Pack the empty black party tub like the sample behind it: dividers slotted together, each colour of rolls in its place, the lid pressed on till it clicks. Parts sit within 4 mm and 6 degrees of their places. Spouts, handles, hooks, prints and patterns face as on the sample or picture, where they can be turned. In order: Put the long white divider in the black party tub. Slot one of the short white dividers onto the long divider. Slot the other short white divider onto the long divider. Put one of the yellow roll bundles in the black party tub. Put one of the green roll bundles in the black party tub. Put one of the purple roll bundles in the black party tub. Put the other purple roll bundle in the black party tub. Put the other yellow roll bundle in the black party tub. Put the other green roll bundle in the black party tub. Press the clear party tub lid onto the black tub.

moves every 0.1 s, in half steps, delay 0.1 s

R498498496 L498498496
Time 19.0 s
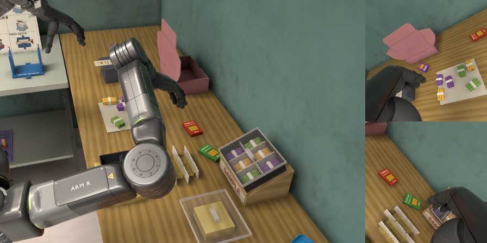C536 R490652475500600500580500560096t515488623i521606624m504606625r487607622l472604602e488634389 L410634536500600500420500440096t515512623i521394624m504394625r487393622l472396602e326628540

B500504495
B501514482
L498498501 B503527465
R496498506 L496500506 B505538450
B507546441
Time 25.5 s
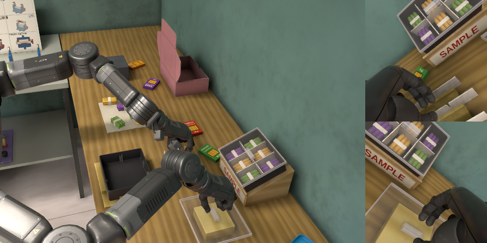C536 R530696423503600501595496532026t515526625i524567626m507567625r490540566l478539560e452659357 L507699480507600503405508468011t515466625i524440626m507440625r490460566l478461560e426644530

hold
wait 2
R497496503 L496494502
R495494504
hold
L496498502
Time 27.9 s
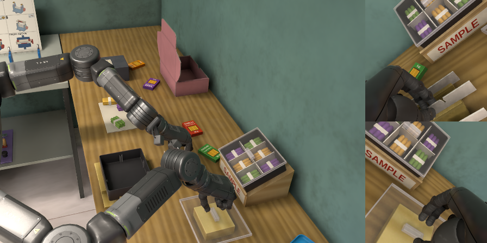C536 R530696423503600501595496532026t515526625i524567626m507567625r490540566l478539560e452659357 L507702481508600503406508468000t515460624i524447626m506445625r490460562l479461556e426643531

L458434488
L429462477
L413486471
L406496470e489478514
L404498466
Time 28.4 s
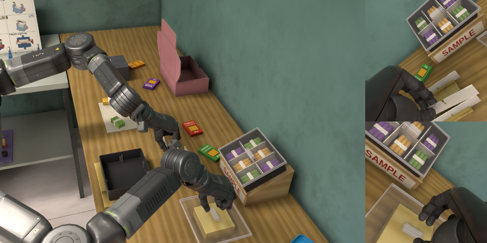C536 R530696423503600501595496532026t515526625i524567626m507567625r490540566l478539560e452659357 L492691476508600503406509468000t515460625i524448626m507445625r490459561l479460556e422636535

L405498468
L407500469
L413502471e499488494
L432508475e502492490
L456518485e505502491
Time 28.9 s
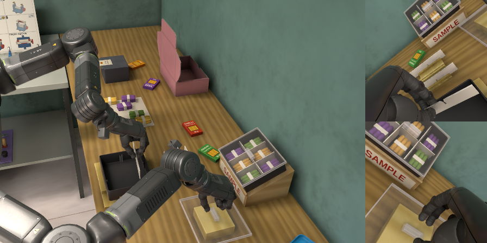C536 R530696423503600501595496532026t515526625i524567626m507567625r490540566l478539560e452659357 L468691467509600503406509468000t515460625i524448626m507445625r490459561l479460556e422632534

L478516495
L491508500
hold
hold
L498498501500496500500
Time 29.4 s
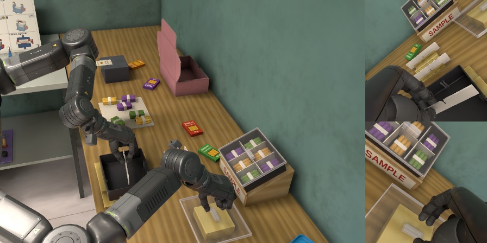C536 R530696423503600501595496532026t515526625i524567626m507567625r490540566l478539560e452659357 L464694466508600503406508468000t515460625i524448626m507445625r490459561l479460556e422633534

L498500501501492502500
L497500499501488502500
L497500499503488501500
L498506501502490499500
L498514501502494499500
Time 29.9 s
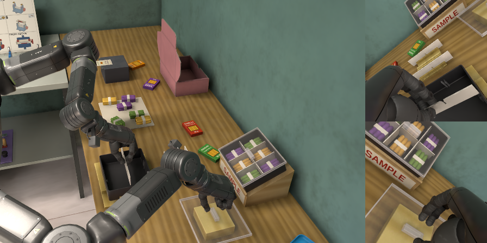C536 R530696423503600501595496532026t515526625i524567626m507567625r490540566l478539560e452659357 L464694466507600505409508460000t515460625i524448626m507445625r490459561l479460556e424634530

L498520501
L496524502
L496524502t502495498l500500499
L498524501
L498524501
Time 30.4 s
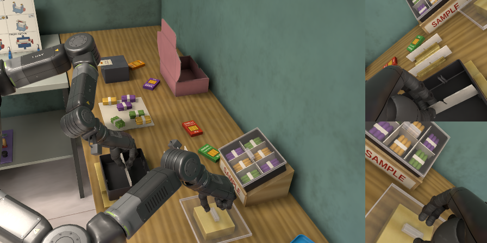C536 R530696423503600501595496532026t515526625i524567626m507567625r490540566l478539560e452659357 L464701466507600505409508458000t515460624i524447626m507445625r490459561l478460555e425637529

L498522501
L496512502
hold
hold
L498498501
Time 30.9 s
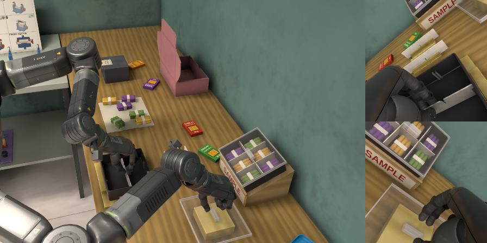C536 R530696423503600501595496532026t515526625i524567626m507567625r490540566l478539560e452659357 L464705466507600505409508458000t515460624i524447626m507445625r490459561l478460555e426639529

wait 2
L498496501t501497500i499501500m500501500
Lt500501500i500501500m500501500
L498494501i500499500m500499500
L498492501t500502500i500498500m500498500
L496476502t500502500i500497500m500497500e496482500
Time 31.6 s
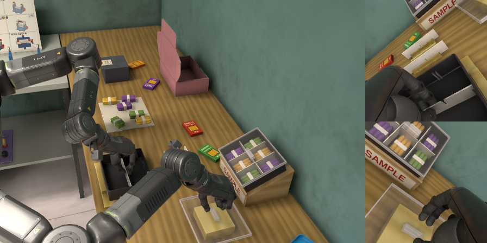C536 R530696423503600501595496532026t515526625i524567626m507567625r490540566l478539560e452659357 L464704466507600505409508458002t515462624i524446626m507444625r490459561l478460555e426639529

L499460503t500503500i500497500m500497500e493474503
L511444506t500503500i500494500m500497500r500500502l500500502e490470507
L532442512498502501500l501501503
L559464520497506499500i500497500r500500502l501501504
L580494528497508499500t500501500r500500502
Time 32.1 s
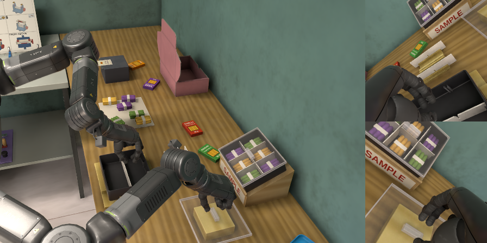C536 R530696423503600501595496532026t515526625i524567626m507567625r490540566l478539560e452659357 L471693468507600504409508460010t515465624i524440626m507441625r490459563l479461558e423633531

R498498501 L588508531498510501500r500500502e502520510
L588510531499510498500r500500502l500500501e503516503
L585512528499510498500
L574514524499508498500r500500501
L552520518
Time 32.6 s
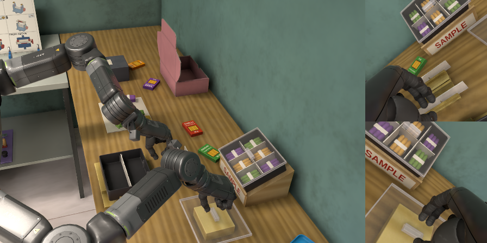C536 R530696423503600501595496532026t515526625i524567626m507567625r490540566l478539560e452659357 L494696475507600503406507468011t515466624i524440626m507440625r490459565l479461560e424639532

L526524510499502498500
L511516504
hold
hold
hold
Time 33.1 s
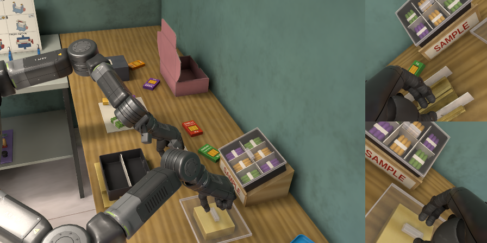C536 R530696423503600501595496532026t515526625i524567626m507567625r490540566l478539560e452659357 L499700476507600502405508469011t515466624i524440626m507440625r490459566l479461560e425642532

L496498502
L496500502
L496510502
L498522501
L498526501
L498524501t500497500i500505500m500503500
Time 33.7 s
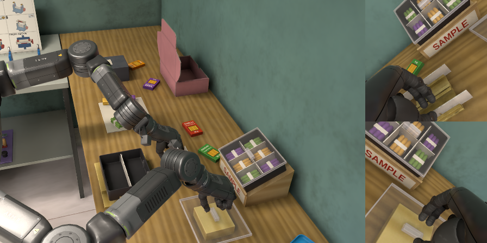C536 R530696423503600501595496532026t515526625i524567626m507567625r490540566l478539560e452659357 L499703476507600502405508468011t515466624i524440626m507440625r490459566l479461560e426644532

L496516502t500495500i500507500m500505500e504506494
Lt500495500i499507499m500505500
L498498501t500495500i499506499m500505500
Lt500495500m500505500
L498498501t500496498m499501499
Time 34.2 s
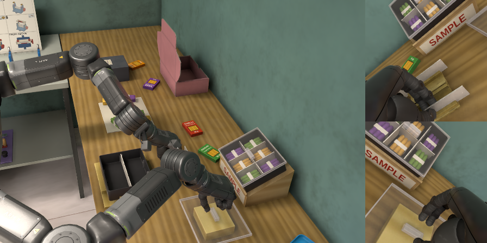C536 R530696423503600501595496532026t515526625i524567626m507567625r490540566l478539560e452659357 L499706476507600502405508469000t515461625i524447626m507447626r490459566l479461560e426645532

Lt501492497i499504498m499502498r500500498l500500498
L496496502t501488495i498506497m499504497r500500497l501500497
L496476502r500500497
L496452502i499507498r500500497l501499497
L495428498500506500500i499507498r500500497
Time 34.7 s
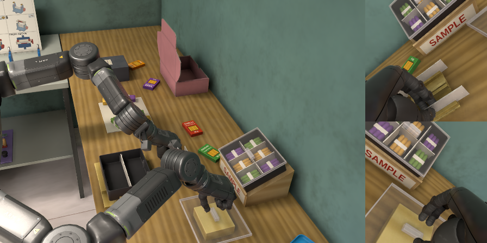C536 R530696423503600501595496532026t515526625i524567626m507567625r490540566l478539560e452659357 L498703476507600502405508469000t515460624i523448625m506447625r490459563l479461557e425643532

L489422496500512500500m500505498r500500497l500500498e487460510
L482444495500522500500r500500497l500500498e485470520
L476476491500532500500e486490528
L473496488500536500500r500499498l500499498e488506532
L473498488499536498500e486504532
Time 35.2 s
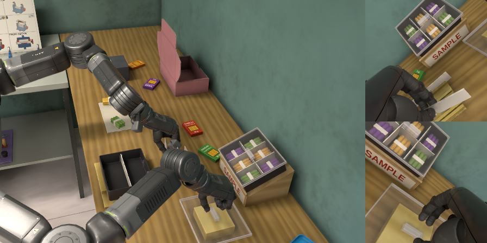C536 R529696423503600501595496532026t515526625i524567626m507567625r490540566l478539560e452659357 L495691474508600501401508487000t515460624i524449626m506447625r490460558l479460553e422638538

L473496488497536499500
L470498487498538501500t502489496r499499498l500499499
L471498489500538500500
L474498490500536500500
L474498490500536500500
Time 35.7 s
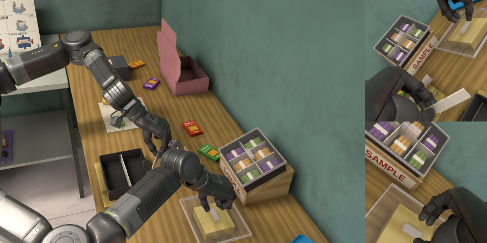C536 R530696423503600501595496532026t515526625i524567626m507567625r490540566l478539560e452659357 L488691471508600498403508521000t515460624i524449626m506447625r490458556l478459551e418639545

L472498486500536500500
L473498488500536500500e490506517
L473498488498538501500e491506515
L474498490498536501500
L473498488500536500500
